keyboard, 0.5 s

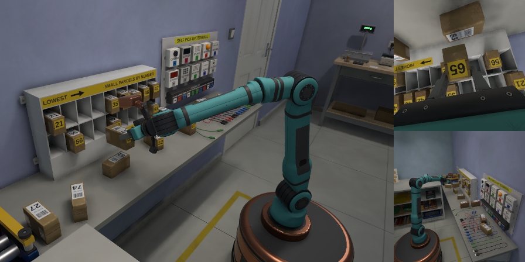R -235 548 987, -71 52 47, -55 0 -84, 51. Base. Camera 728, 4 46 89, 100 -9 0

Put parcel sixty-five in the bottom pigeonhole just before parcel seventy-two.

> a6 f1 w3 j1 x3
